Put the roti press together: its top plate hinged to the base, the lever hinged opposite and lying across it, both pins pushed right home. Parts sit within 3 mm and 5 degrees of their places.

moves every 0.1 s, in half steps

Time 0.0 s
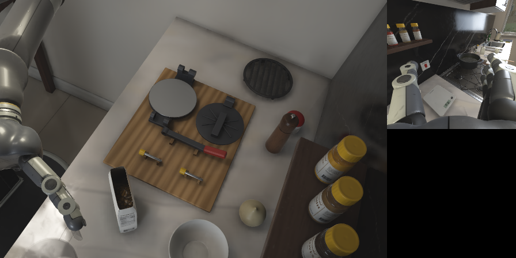C557 R454629289530507405405510471152t500408676i530590678m500590678r470590678e427636453

hold
Ri500503499r500503499
Ri500513494r500513494
Ri500520490r500520490
Ri500528482r500528482
Ri500522485r500522485
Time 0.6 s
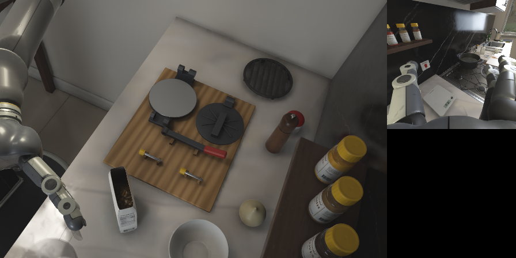C557 R454629289530507405405510471152t500407676i530614666m500590678r470614666e427636453

Ri500515489r500515489
Ri500507494r500507494
hold
Rt500501500m500499500
R504502502500498502500t500509500m500491500
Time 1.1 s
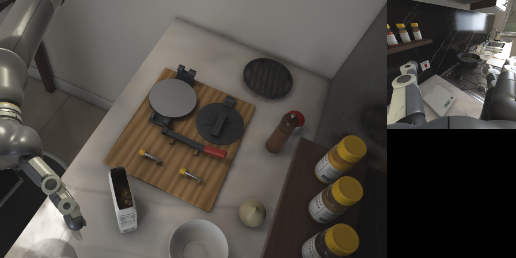C557 R454629289530507405405510471152t500408676i530621660m500589678r470621660e427636453

R513506507500494504500t500512500m500488500
R529512517499488508500t500511500m500489500
R544518526501480514500t500509499m500490499
R555524533500474518500t500507499m500489499
R561526538500472520500t500507499m500489499
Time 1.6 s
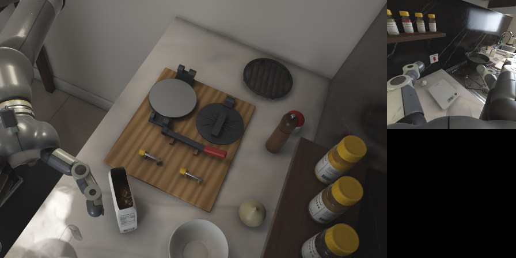C557 R465634296544511411411499455123t500424676i530621660m500570678r470621660e425642454

R568528541500470522500t500507500m500488500
R572530543500470522500t500507500m500487500
R572532545500470520500t500508500m500487500e496506500
R572534547502468522500t500509500m500487500
R568532547502468522500t500509500m500488497
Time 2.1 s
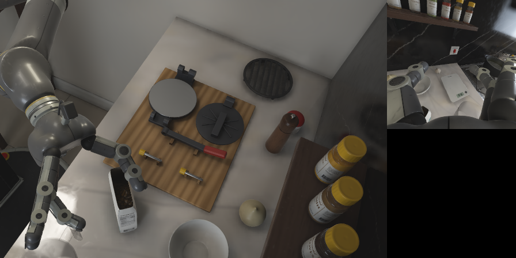C557 R483642307562521425427483434097t500433676i530621660m500553678r470621660e423646455

R566532547500470520500t500509500m500488492
R562532546500470520500t500509500m500487486
R562534546500468522500t500510500m500487486
R558534546502468522500t500510500m500489490
R556534548502470522500t500510498m500490495
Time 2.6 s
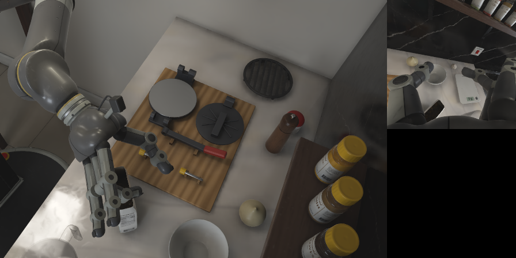C557 R502652322576537447456469416061t500447676i530621660m500531661r470621660e425646453

R554532547500470522500t500512492
R552532547500470522500t500512487
R550534547502470522500t500512484m500498500
R548534549502468522500t500511488
R544534548502468520500t500509493e519478486
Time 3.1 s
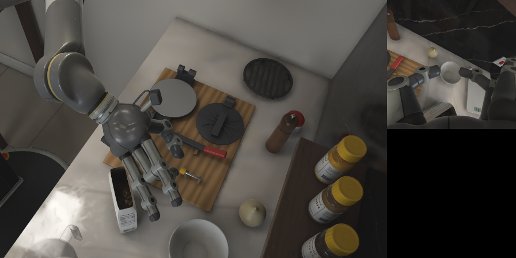C557 R515661335579551467486463408038t500464660i530621660m500526660r470621660e429640451

R542534548502470520500t500507498e517484486
R539534550500470522500t500498503m500499500
R537534550500470522500t500499502i500502498m500492497r500502498
R533536549500470522500t500503500i500505496m500500501r500505496
R531534549502470522500m500502501
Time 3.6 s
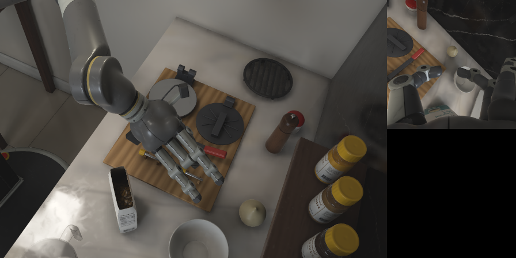C557 R526672351572568490523463410030t500469659i530621660m500523659r470621660e433635447

R529536551502470522500e520480480
R529536551500470522500m500502500
R525536551500470522500
R525536555500470522500
R523540556500470522500e516490479
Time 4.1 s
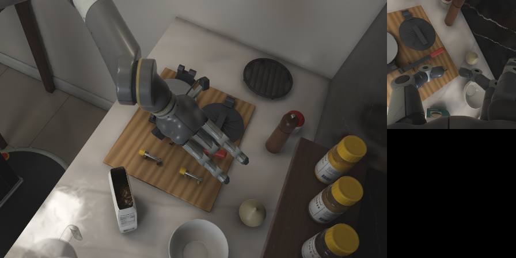C557 R533682365558581507551470420030t500472658i530624658m500526660r470624658e438630442

R524544563500470520500e516498479
R526544565500470520500e516500479
R526544565500470522500
R526546565500470522500
R526546565500472520500e521512472
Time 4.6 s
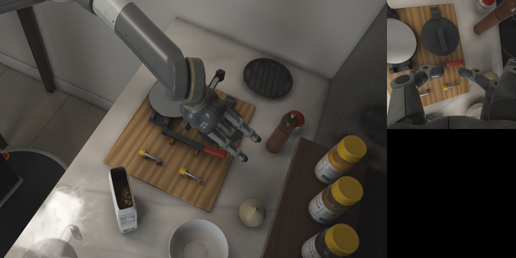C557 R539695383536591521577483439030t500472658i530624658m500526660r470624658e442630436

R526546565500472520500
R526548563500470522500
R530550561500474518500e529522455
R532552559501480512500e524532458
R531550557501488508500e515536465
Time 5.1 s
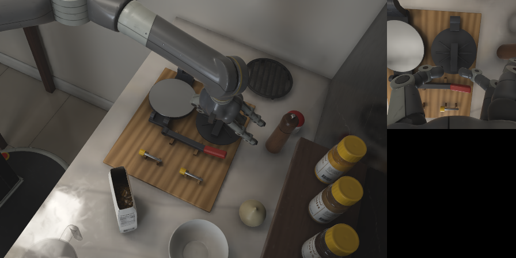C557 R547709400512596526592499460030t500472658i530624658m500526660r470624658e449636425

R531546549
R525544535
R518530522
R511512511
hold
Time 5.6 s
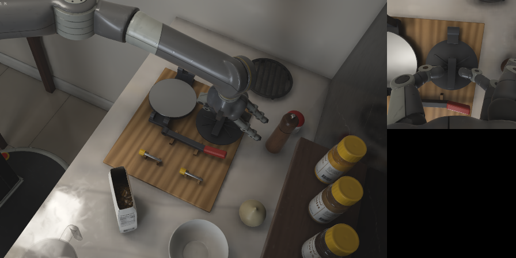C557 R553718409510596527592501462030t500472658i530624658m500526660r470624658e451641419

R500500500
hold
hold
R500504498
R502512496
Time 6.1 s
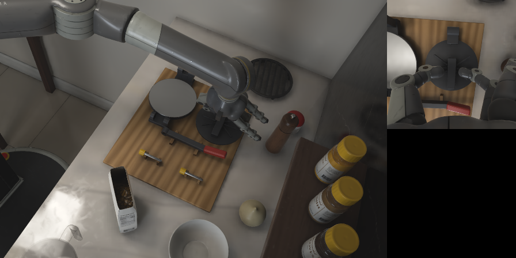C557 R553719409511596527592500462030t500472658i530624658m500526660r470624658e451641419

R502522496
R504530498
R502532500500502500500
R500530498
R500524498
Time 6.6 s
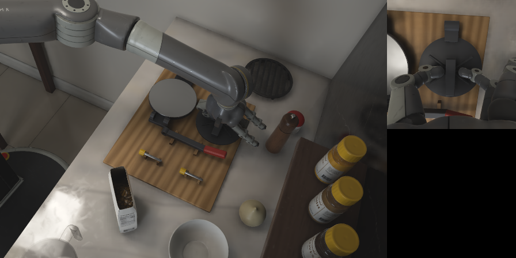C557 R553727409511596527592500461030t500472658i530624658m500526660r470624658e452645417

R500518498e496518500
R500514500e498514500
Rt500500501
hold
Rt500500501i500500499m500499501r500501499
Rt500502500i500498502m500496499r500498502
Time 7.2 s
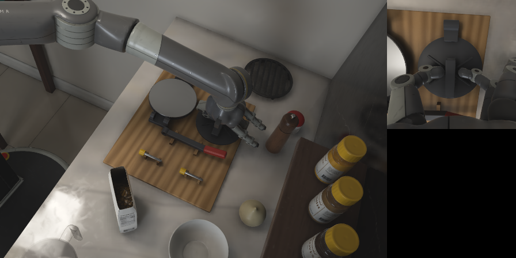C557 R554727409511596527592500461029t500473657i530623658m500525659r470623658e452646416

Rt500507498i500496504m500489496r500495504
Rt500512495i500495504m500481491r500493505
Rt500515494i500493506m500479489r500492506
Rt500512496i500492506m500482491r500492506
Rt500513496i500492506m500481491r500492505
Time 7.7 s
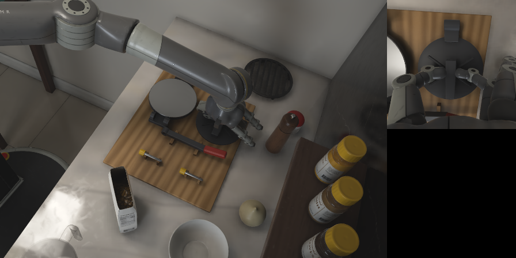C557 R554728409511596527592500461016t500478654i530614666m500518656r470614666e452647416

Rt500514496m500480491r500492505
Rt500514495m500479490r500492505
Ri500499500m500479489r500492505
Rr500492505
R500504498
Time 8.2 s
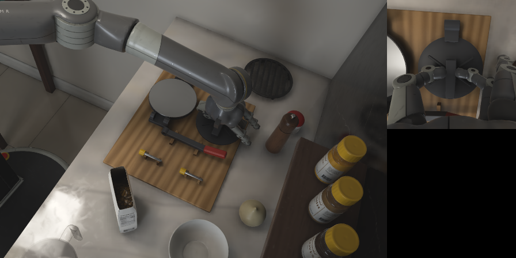C557 R554728409512596527592500461016t500478655i530607671m500517657r470603673e452647417

R500498498i500495503r500496502
R500494498t500514494i500493504
R500492498
R500490498
R500488498i500497501m500478487r500498501
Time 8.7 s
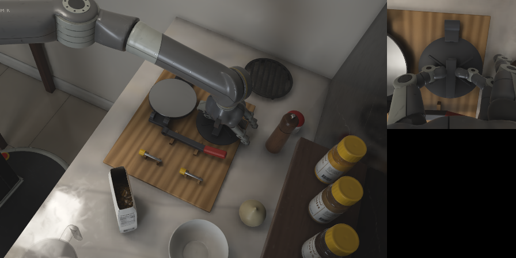C557 R554727409511596527592500461015t500479657i530601674m500518659r470598675e452646417

R500488500
R500486500t500516492i500497501m500475485r500498501
R500482500i500496502
R498476498
R498466498
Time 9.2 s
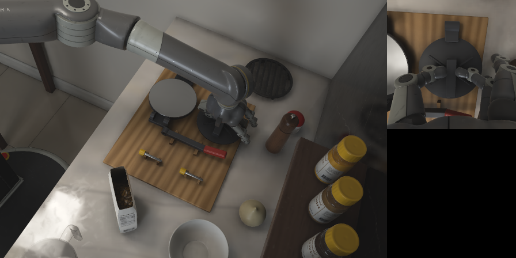C557 R554725409511596527592500461015t500479658i530596676m500518660r470597676e452645417

R498448500
R498442500
R498444500e499482506
R496456498t500516491m500474483r500499500e500490504
R498468498e502488500
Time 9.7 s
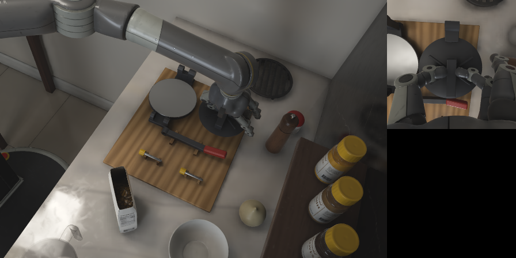C557 R554714409511596527592500461015t500480658i530595677m500518660r470596676e451640419

R498480498e500490500
Re500494500
hold
hold
hold
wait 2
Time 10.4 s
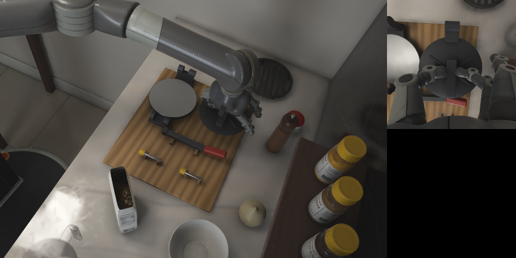C557 R554712409511596527592500461015t500480658i530595677m500518660r470595676e451639419

R498490498
hold
hold
R496492500
hold
R498492500500498500500
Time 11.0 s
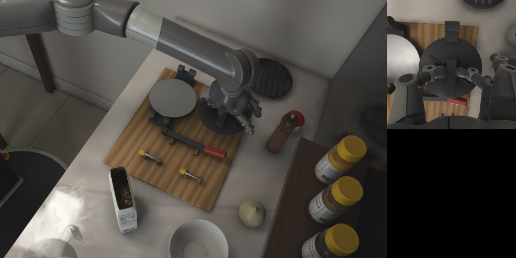C557 R553711409511596527592500461015t500480658i530595677m500518660r470595676e451638420

R496488500500490500500
R490486501500482498500
R486484503500472498500
R483482506500466500500
R485480505500464500500
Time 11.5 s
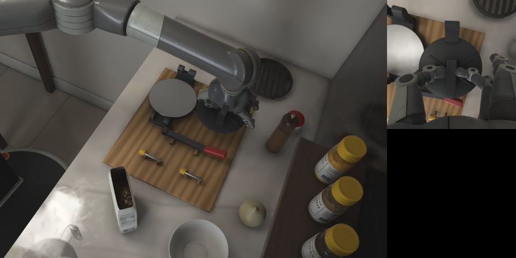C557 R551710410506596528598499480015t500480658i530595677m500518660r470595676e452636418

R483480504502464500500
R483480504500464502500
R483480506500464502500
R483482506500464500500e505492488
R483484506500464500500e503502488
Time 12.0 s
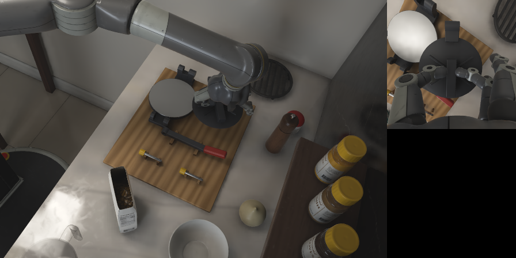C557 R547707412496596529599500515015t500480658i530595677m500518660r470595676e454633415

R483484506500464500500
R483486504502464500500
R483486504502464500500
R481486506500464500500
R481488508500464500500
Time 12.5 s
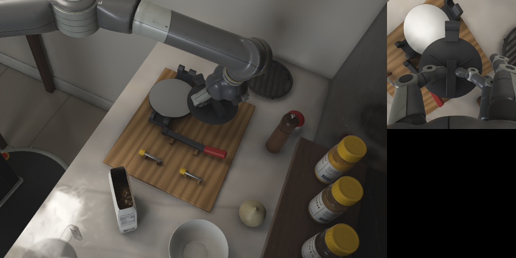C557 R543705413487595527589499545015t500480658i530595677m500518660r470595676e454632413

R481490510500464500500
R481490508500462500500m500474482r500499500
R481490508500464502500
R481490508500464502500
R481490506500464500500
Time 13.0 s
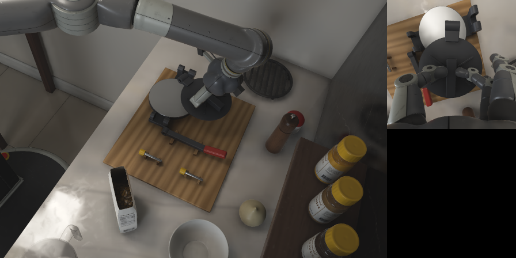C557 R537704416478595520565499576015t500480658i530595677m500518660r470594676e454631413

R479492508500464500500
R479492508500464500500e494504516
R481492508500464500500e494504516
R481494508500464500500e494492516
R481492508500464500500e492488517
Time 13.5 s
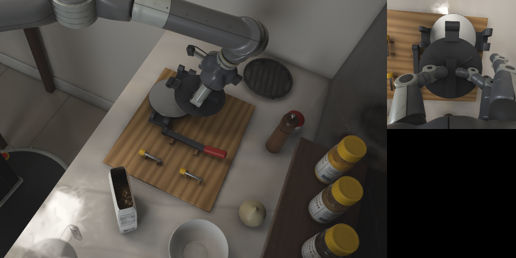C557 R532704418473595512535499594015t500480658i530595677m500518660r470594676e452630418

R479492508500464502500
R479492508500464502500
R481492508500464500500
R481492508500464500500
R479492510500464500500
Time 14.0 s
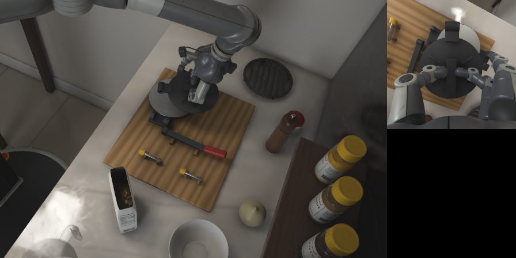C557 R526704420470595502501498600015t500480658i530595677m500518660r470594676e449628424

R479492508498464500500
R481492508498464500500e481498534
R481494510500464502500e479500530
R481498508500464502500e479490528
R483498506500464500500e482472524
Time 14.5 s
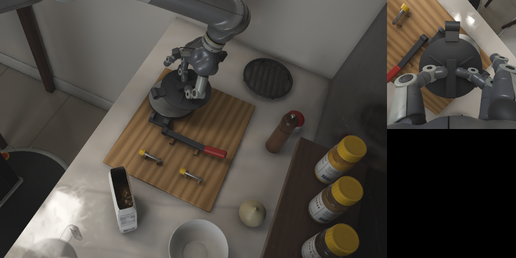C557 R521705423471595491466498594015t500480658i530595677m500518660r470594676e444626434

R483498506500464500500e482464520
R485498509500464500500e485460515
R485502507500464500500e487458511
R485504507500464500500e487458509
R487504507498464500500e485458507
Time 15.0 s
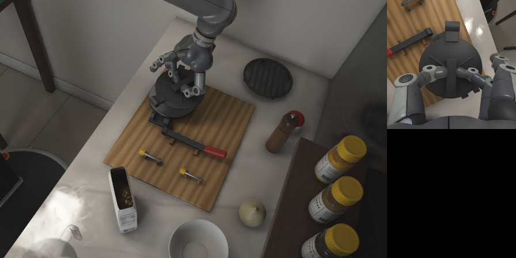C557 R517708424475595482436498577015t500480658i530595677m500518660r470594676e439616438

R487504507500464500500e490458501
R487506505500464500500e492458497
R490508503500464500500e490460495
R489508505500464500500t500515492m500473481e493462491
R491506505500472500500e495468489
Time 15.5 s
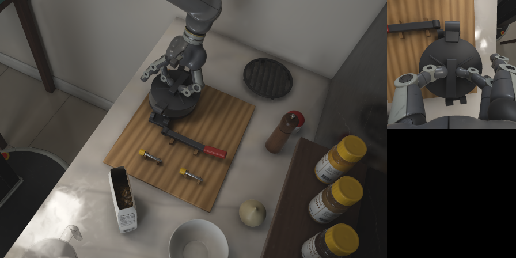C557 R514712425482595474413497550015t500480658i530595677m500518660r470594676e437605437

R494502503500480498500e499474492
hold
hold
hold
hold
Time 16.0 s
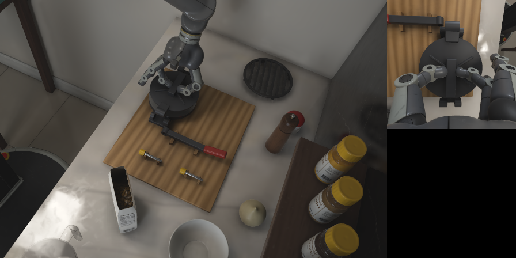C557 R514713426485595473409498542015t500479658i530595677m500518660r470594676e436602436

R498496500
R496500500e507494491
R496504502e509494487
R498502500e507494489
R498502502e507496491
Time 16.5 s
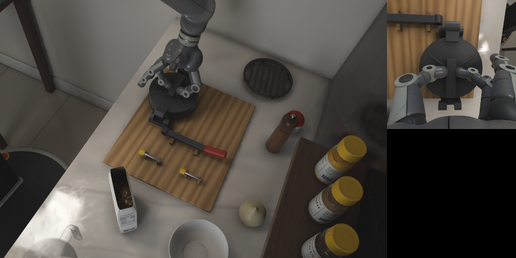C557 R513715426485595473409498542015t500479658i530595677m500518660r470594676e438602434

R498502500e505496490
R498506500502500500500e507500491
R500508500e507502491
R500512502e509504491
R498512500e509504491
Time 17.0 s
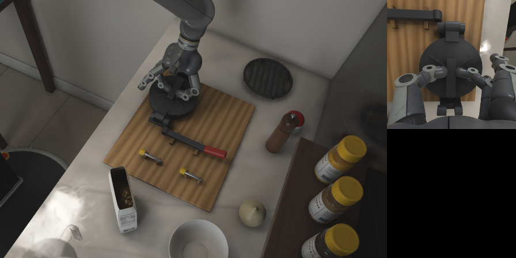C557 R513720426485595473409498542015t500479658i530595677m500518660r470594676e440603432

R498510500e507502491
R498506500e507502493
R500500500e505500494
R498498500
hold
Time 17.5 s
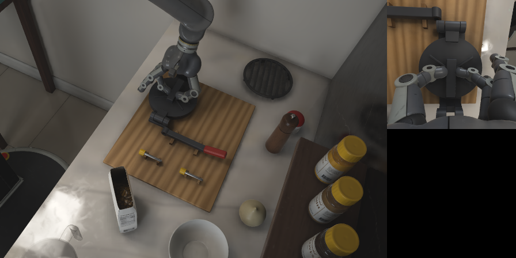C557 R513722426486595473409498542015t500479658i530595677m500518660r470594676e441603430

hold
R500494500
hold
R500494500
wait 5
R498500500t500511495m500480488
Rt500503498m500494497
R498498500t500499500m500501500
Rt500498500m500502500
Rt500497500m500503500
Rt500496500i500502499m500504500r500502499
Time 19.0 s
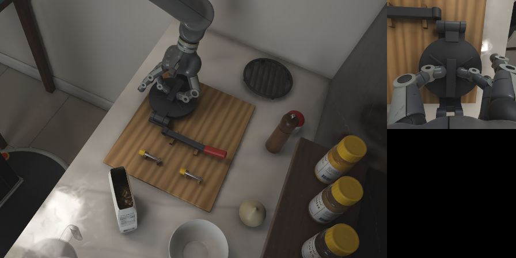C557 R513721426485595473409498542021t500476658i530595677m500521660r470594676e441603430

Rt500494500i500515491m500506500r500515492
Ri500519489m500504500r500520489
Rt500498500i500519488r500517490
Ri500517488r500514490
R500498500r500512491
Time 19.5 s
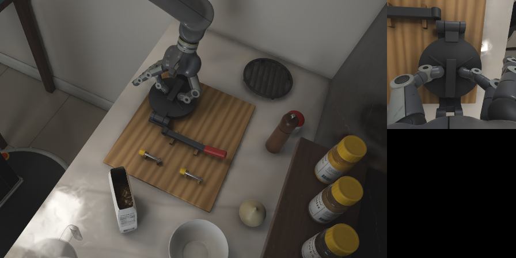C557 R513722426485595473409498542030t500472658i530619662m500525660r470617663e441603430

R500492498i500508494
R500482498r500506496
R496464496i500502498
R495452491
R495460491
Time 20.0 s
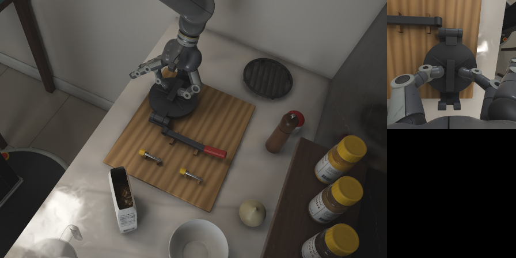C557 R513715425486595474409498542030t500472658i530624657m500525660r470624658e439598429

R497474492r500501499
hold
hold
R500500500r500502498
hold
hold
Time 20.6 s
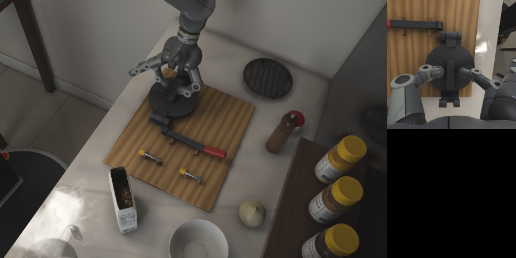C557 R512711424485595473409498542030t500472658i530625657m500525660r470623659e438595428

hold
hold
R500500500
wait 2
Rm500501500
Rt500491509m500509508
Rt500471519m500530518
Rt500452519m500546518
Rt500448510m500550510
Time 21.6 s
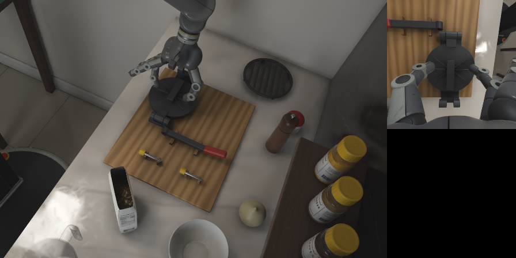C557 R513711424485595473409498542099t500439678i530625657m500562680r470623659e439596428

hold
Rm500521497
Rt500489497m500509498
hold
R500500498t500502499m500496500r500502498
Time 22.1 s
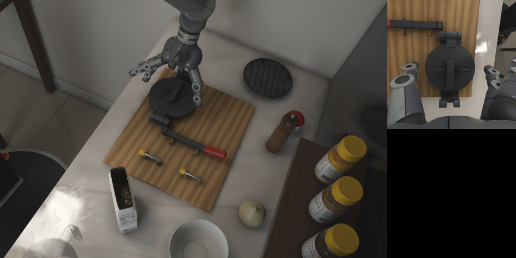C557 R513711424485595473409498542152t500409676i530625657m500591678r470623659e438596428

R499496492502506498500t500511500m500488500
R495492485504514496500
R490486477507522495500t500510499m500490499
R489484471507526493500t500507499m500490499
R487484467507528493500t500507500m500489500
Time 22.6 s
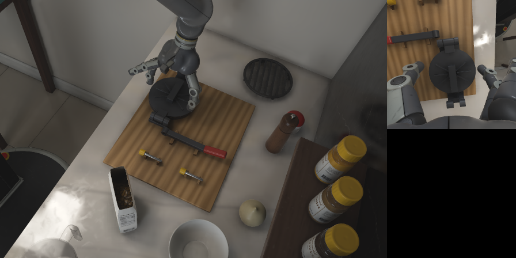C557 R511709419486597480418500557125t500423676i530625657m500572678r470622659e437590425

R487486467509530493500t500506500m500488500
R487488465509530493500t500507500m500488500
R486492462509528493500t500507499m500488500
R485494464509528493500t500508499m500488500
R486496462509530493500t500508499m500488500
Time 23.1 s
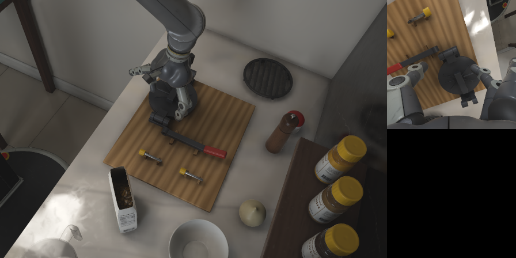C557 R507706410489599491435499576101t500432676i530625657m500556678r470622659e435580418

R486498462509530493500t500508500m500488500
R484498462509528493500t500509500m500488500
R484498462509528493500t500510500m500488500
R485500464509530493500t500510500m500488500
R485500464509530493500t500510500m500488500e490480481
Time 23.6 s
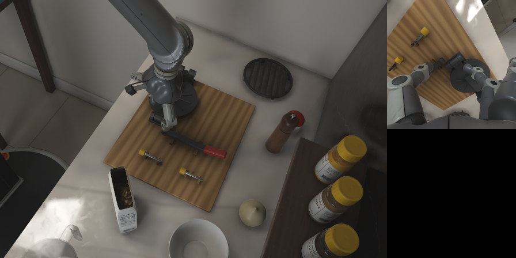C557 R503706399496600503462496592068t500446676i530625657m500537678r470622659e433573410

R485498464507528493500t500512500m500488500
R484498462507528493500t500512500m500489500
R484500462509528493500t500512500m500495500
R486500462509528493500t500512500m500496500
R486500462509530493500t500512500
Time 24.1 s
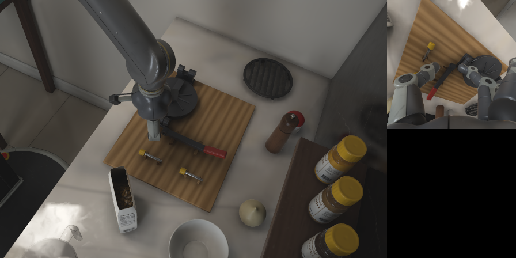C557 R499706389505599511488490599040t500462676i530625657m500525678r470622659e430567403

R485504466509530493500t500512500
R485508466507528491500t500501500m500498500
R487510469507528491500t500506498i500497503m500487496r500501499
R487512471509528493500t500504500i500501500m500499500r500503497e499492474
R487516473509528493500m500502500r500503497
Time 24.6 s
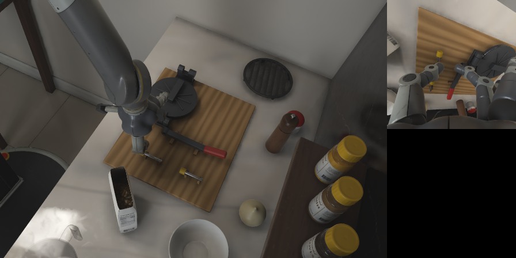C557 R496709381514598515513483598024t500470675i530624658m500518676r470621660e429564395

R488520475509530493500t500503501i500501499
R490522477509530493500t500504499i500499501m500495498r500502498
R490522479509528493500t500502500i500501499m500502500r500505496
R491518485507520493500t500501500m500502501
R495514491505514494500i500501499r500504497
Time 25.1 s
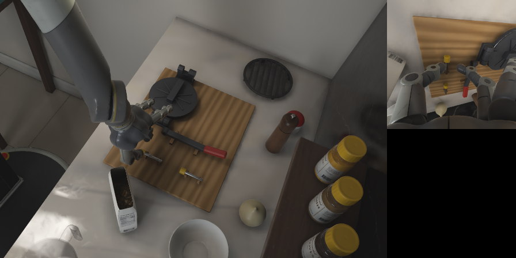C557 R494715375526595517537474589025t500474675i530624658m500523678r470625657e431563385

R496506496i500501499r500501499
R498502498500502500500
Ri500502498
hold
R500500500r500502498
R500506502500498500500i500503497
